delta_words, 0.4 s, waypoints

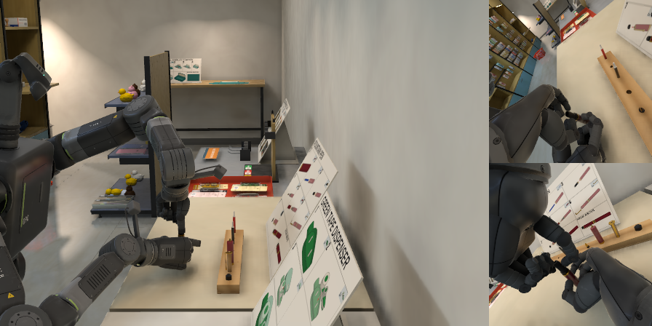R -162 532 1452, 8 29 95, 100 3 -9, 2, tips 18 34 106, 19 58 107, 7 45 63, -10 43 56, -22 41 51. L -166 495 1440, -2 100 0, 21 1 -98, 8, tips 18 -30 106, 18 -64 108, 7 -43 74, -10 -41 66, -22 -39 59. Base. Camera 582, 0 22 98, 100 1 0

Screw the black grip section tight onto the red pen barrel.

R down 3 tipaway 0 close 2t502521488i503481487m500500500r499499500l501500500 L right 1 ccw 1 close 8t500495500i501507500m500499500r500500499l501501499 B500500500
